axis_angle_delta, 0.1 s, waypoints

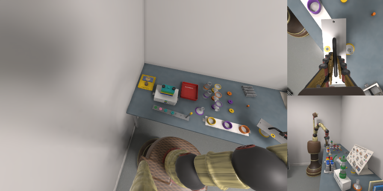R 399 -616 193, 0 0 -100, 86 -50 0, 11. Base. Camera 38 202 893, 45 15 -88, 30 -95 -1

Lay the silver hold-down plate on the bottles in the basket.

position: 0.0 0.0 0.1; rotation: -0.11 0.52 -0.85 0.2; gripper: 0.0
base: 0.3 -4.1 -0.1
